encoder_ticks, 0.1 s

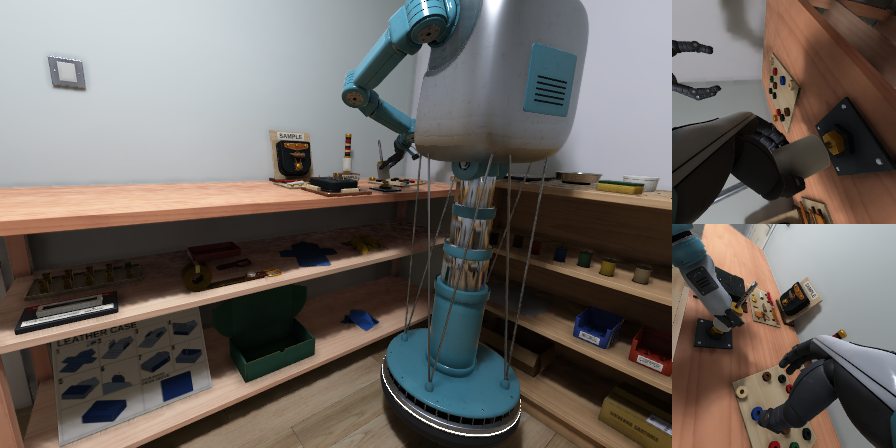R joints 54 40 -48 86 74 -66 -24, 536 -193 1029, 1 0 -100, 57 82 0, 67, tips 15 6 124, 24 88 126, 6 87 125. L joints 67 12 -112 97 2 -77 47, 470 29 921, 55 47 -69, -63 78 3, 43, tips 15 -18 124, 22 -76 125, 3 -76 126. Torso joints 426. Base. Camera -663 809 996, 87 -43 -24, -43 -90 5
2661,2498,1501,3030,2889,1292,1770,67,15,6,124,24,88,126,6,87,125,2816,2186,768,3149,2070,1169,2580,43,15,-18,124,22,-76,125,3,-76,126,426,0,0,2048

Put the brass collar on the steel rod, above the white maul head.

2660,2498,1501,3030,2889,1292,1770,67,15,5,124,24,88,126,7,88,125,2811,2171,759,3142,2055,1143,2577,28,18,-58,110,20,-49,117,4,-60,120,426,0,0,2048
